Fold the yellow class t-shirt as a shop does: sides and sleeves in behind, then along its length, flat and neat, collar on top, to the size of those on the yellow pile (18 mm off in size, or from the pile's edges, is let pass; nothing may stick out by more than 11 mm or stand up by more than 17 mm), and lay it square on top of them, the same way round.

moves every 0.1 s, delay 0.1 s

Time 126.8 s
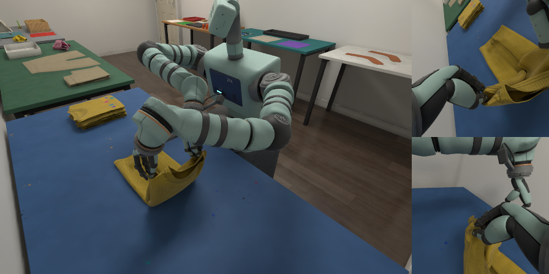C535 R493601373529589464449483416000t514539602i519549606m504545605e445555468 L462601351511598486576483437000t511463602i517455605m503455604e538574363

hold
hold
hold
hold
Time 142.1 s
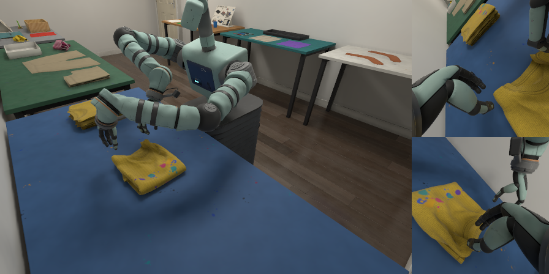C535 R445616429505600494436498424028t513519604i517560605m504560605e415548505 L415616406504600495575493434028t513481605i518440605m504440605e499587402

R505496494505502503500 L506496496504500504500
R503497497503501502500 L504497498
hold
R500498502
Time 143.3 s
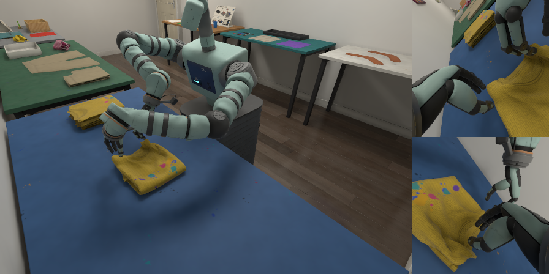C535 R438621425500600500437500422023t513523604i517557605m504559605e414553504 L420623402500600501575500434024t513478604i518442605m504441605e505592400

R489511499499497500500t500501500 L505513499t500500501i500501500m500501500
R492511501500497500500t500508498i500495499m500497499 L504512500t500497500m500501500
R494511502500498500500t500499500i500499500m500499500 L503511501t500501500m500502500
R497512502t500508498i500493498m500496499 L502509501
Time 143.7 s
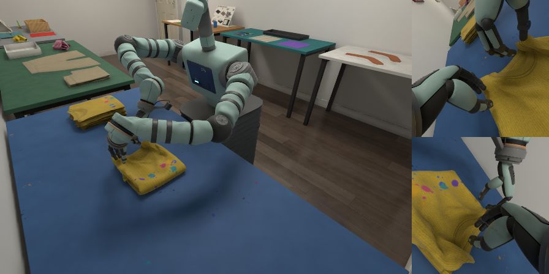C535 R434626425500600500440500420014t513528603i517554605m504556604e411558505 L421629401500600501575500434021t513477605i518444605m504443605e507596400

R498513502t499495502i500502501m500499501 L502508501t500501500i500501500m500502500
R498513502t500502500i500498500m500499500 L501506501
R499512502t500495502i500504501 L500505502t500499500
R499510503 L499504503
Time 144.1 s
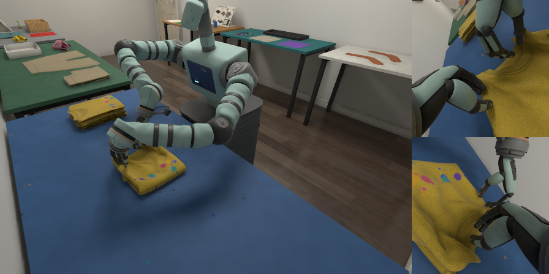C535 R433633425500600500440500420015t513527604i517553605m504555605e410562504 L421633401500600501575500434021t513478605i518444605m504444605e507598400

R499507503 L498502504
R500504504t500498500i500501500 L496501506
R501502505 L494501507
R502500508 L492501508
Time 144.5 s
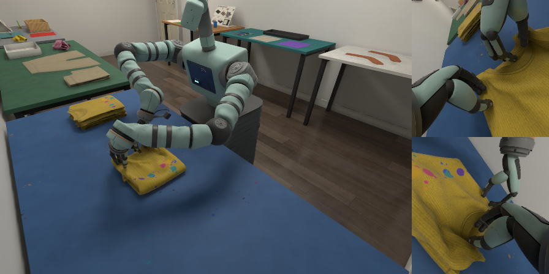C535 R433635426500600500440500420019t513523605i517556605m504555605e410563504 L420634402500600501575500434020t513477605i517445605m504445605e506599401

R504499510 L491501510
R506499511e500495501 L492500510
R507499512e500495501 L492499509
R507498512 L492499508
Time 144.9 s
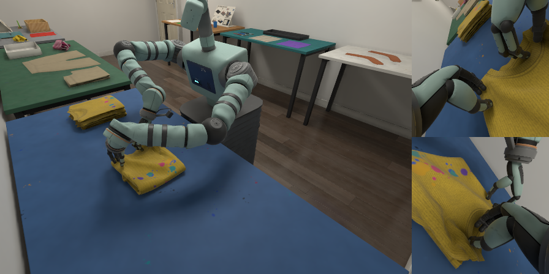C535 R436636430500600499440500420019t513523604i517556605m504555605e409561505 L416635406500600501575500434020t513477605i517445605m504445605e502599403

R507499512 L492499508
R506499511 L492500509
R506499511 L491500510
R507499511 L491499509
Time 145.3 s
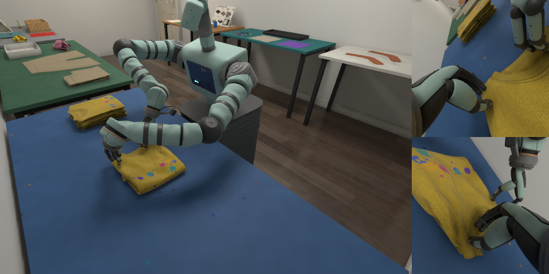C535 R438636435500600499440500420019t513523604i517556605m504555605e409560506 L412636409500600501575500434020t513477605i517445605m504445605e498600405

R507499511 L491498510
R508499511 L491499509
R508499511 L491499509
R507499511 L492498509
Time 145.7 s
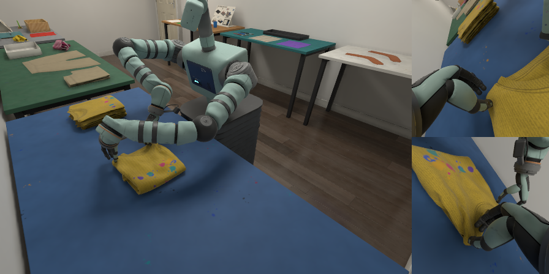C535 R442636439500600499440500420019t513523604i517556605m504555605e409559507 L407636413500600501575500434020t513477605i517445605m504445605e494599407

R506499510 L493498508
R505499510 L493499507
R504499509 L494499506
R502498508 L496498506500499500500
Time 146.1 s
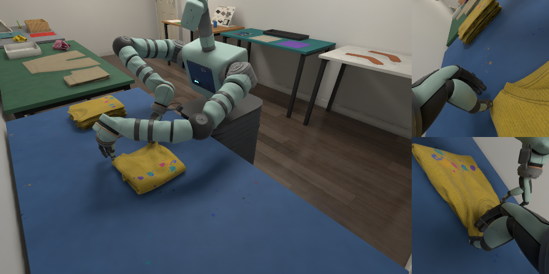C535 R444637443500600499440500420020t513523604i517556605m504555605e409558507 L404636416500600501575500434020t513477605i517445605m504445605e491599409

R501496508 L497496505500498500500
R500493508 L497492504500498500500
R499489508 L498488504500497500500e497492500
R499485509 L498484504500497500500e498490499
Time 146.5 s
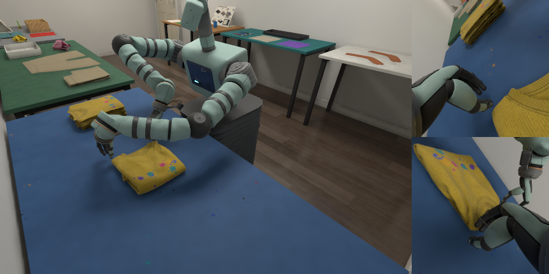C535 R444634446500600499440500420020t513523604i517556605m504555605e408555509 L402634417501600501577500436020t513477605i517445605m504445605e490597409

R498482509 L498482503500497500500
R497480508 L499481502500497500500
R496481507 L500481502500497500500
R498488505 L500487502
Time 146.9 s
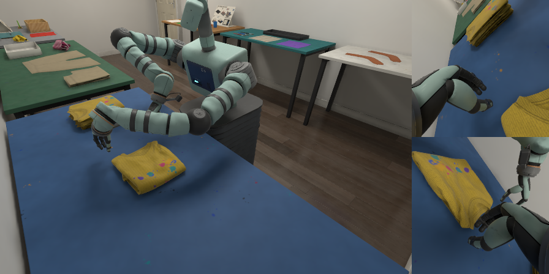C535 R442626449500600499440500420020t513523604i517556605m504555605e406549514 L402626418501600501580500440020t513477605i517445605m504445605e490593408

hold
hold
hold
L508497495500496501500t500501500i500499500m500499500
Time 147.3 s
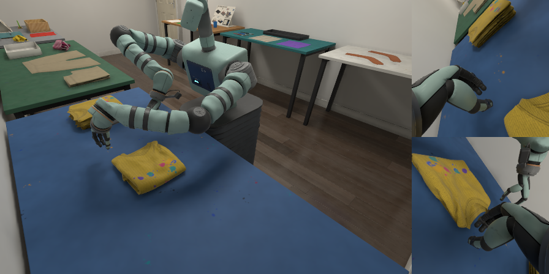C535 R442626450500600500440500420020t513523604i517556605m504555605e406549514 L401625418501600501580500440020t513477605i517445605m504445605e490592408

L514496489499492501500t500502500i500498500m500498500
L517496486500490500500
L519496484500489500500t500503500i500497500m500497500
L520496483500488500500
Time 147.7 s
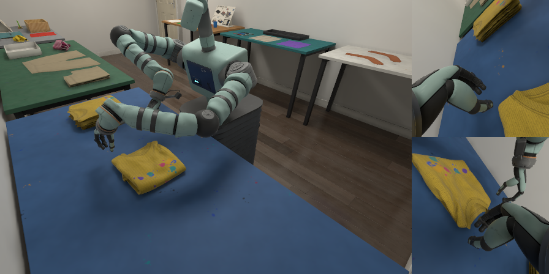C535 R442626450500600500440500420020t513523604i517556605m504555605e406549514 L408624411500600500588501453024t513479605i518443605m504443605e499593403

L521497482500487500500t500503500i500497500m500497500
L522496482500486500500
L524496481500485500500t500502500i500498500m500498500
L524496481500484500500t500503500i500497500m500497500
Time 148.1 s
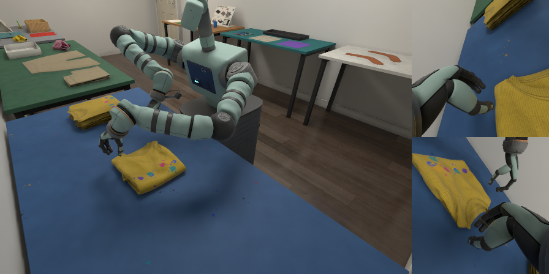C535 R442626450500600500440500420020t513523604i517556605m504555605e406549514 L418623403499600500596501473029t512481605i518440605m504440605e512592397

L524497481500483500500
L525498481500483499500t500504500i500496500m500496500
L524498481500482499500i500498500m500498500
L524498482500482500500t500504500i500496500m500496500
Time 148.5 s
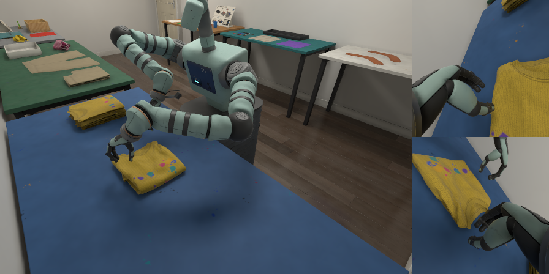C535 R442626450500600500440500420020t513523604i517556605m504555605e406549514 L428623393500600500600500500036t512485605i518436605m504436605e524589394

L524498483499482500500i500498500m500498500
L523499484499482500500t500503500i500497500m500497500
L522499485500482500500
L523503486500482500500
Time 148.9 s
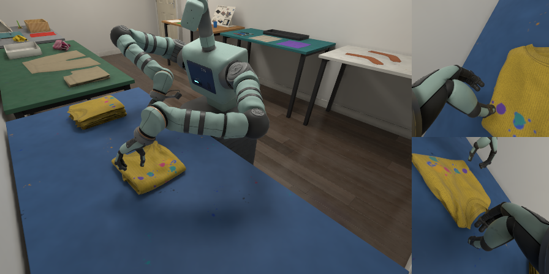C535 R442626450500600500440500420020t513523604i517556605m504555605e406549514 L439623385499600500596501527042t512488605i518433605m504433605e535586393

L523506487500482500500
L521508489500483499500
L516509491500484499500
L510508495500487500500
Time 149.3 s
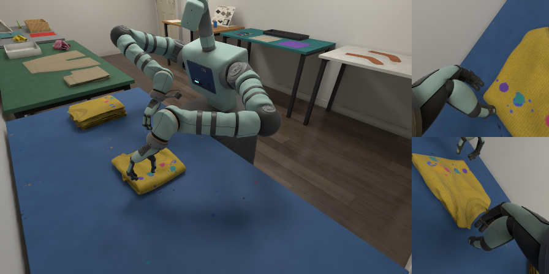C535 R442626450500600500440500420020t513523604i517556605m504555605e406549514 L448627379500600500585500552043t512488605i518433605m504433605e542584393

L504506499500492500500
L502506500500496500500
L501505501
L500504501
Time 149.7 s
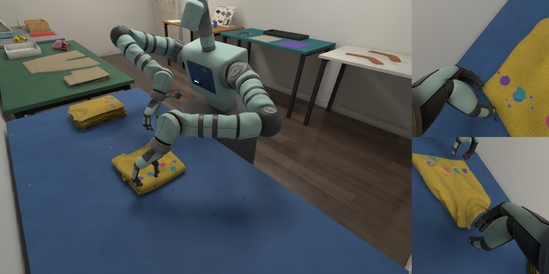C535 R442626450500600500440500420020t513523604i517556605m504555605e406549514 L449631379499600500581501559043t512488605i518433605m504433605e543586393

L500503501
L500502501
L500503502
L500506502
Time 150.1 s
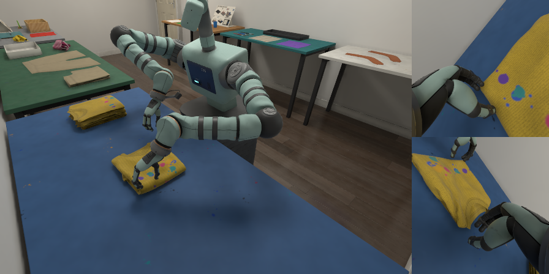C535 R442626450500600500440500420020t513523604i517556605m504555605e406549514 L449633378499600500581500558043t512488605i518433605m504433605e543586393

L501510502
L501511501
L500509501
L500507502
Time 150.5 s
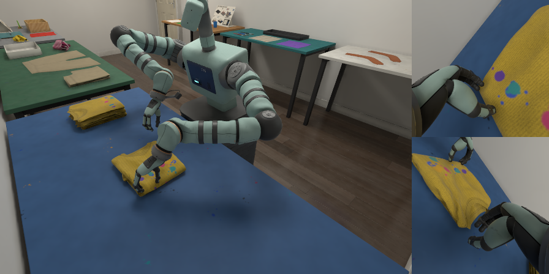C535 R442626450500600500440500420020t513523604i517556605m504555605e406549514 L449638379499600500581500558043t512488605i518433605m504433605e543589394

L500506501
L500504501t501501500
hold
Li500499501
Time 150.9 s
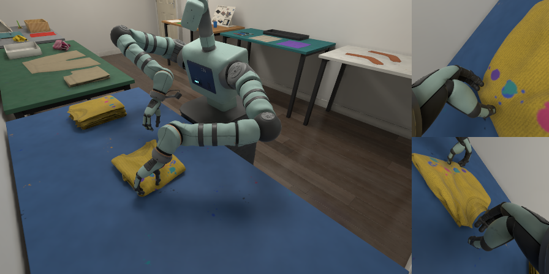C535 R442626450500600500440500420020t513523604i517556605m504555605e406549514 L449640379499600500581501558043t512488604i518433605m504433605e543590394

L500501501
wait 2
Lt501502500
Lm500499501
L501497501
L501490501
L502482503i501499499
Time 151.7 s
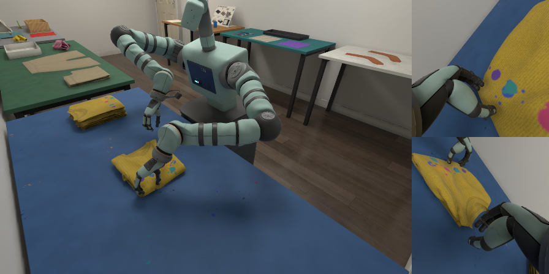C535 R442626450500600500440500420020t513523604i517556605m504555605e406549514 L449639379499600500581501558044t513489604i518432606m504432606e543590394

R500498502 L505477506i500499499
L511478511t500499500i500500499m500501499
L517481516e513483501
L522487521i500501500
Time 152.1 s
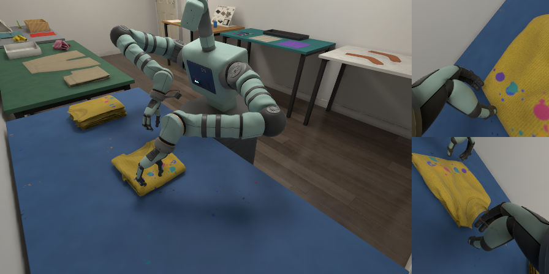C535 R442626450500600500440500420020t513523604i517556605m504555605e406549514 L454630383499600500581501558045t513490604i518432605m504433605e548583394

L527492525
L528497525t499500500
L526501524
L520506519
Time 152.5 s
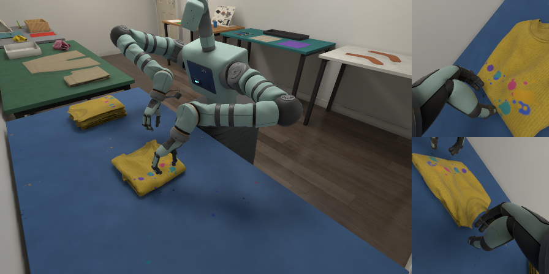C535 R442625450500600500440500420020t513523604i517556605m504555605e406549514 L465629393499600499581501559044t513489604i518433605m504433605e559576396

L513510513
L507513508
L502514504
L500513502
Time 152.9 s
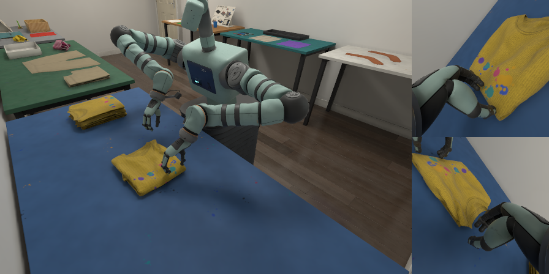C535 R442626450500600500440500420020t513523604i517556605m504555605e406549514 L469634396499600500581501559044t513489604i518433605m504433605e561576397

L500511501
L501509501
L500506501
L500504501
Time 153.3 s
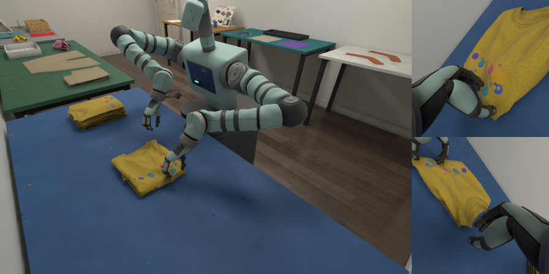C535 R442626450500600500440500420020t513523604i517556605m504555605e406549514 L469639396499600500581500558044t513489604i518433605m504433605e561579397

L500503501
hold
Li500499501
Lm500499501
hold
Lt501500500i500498500
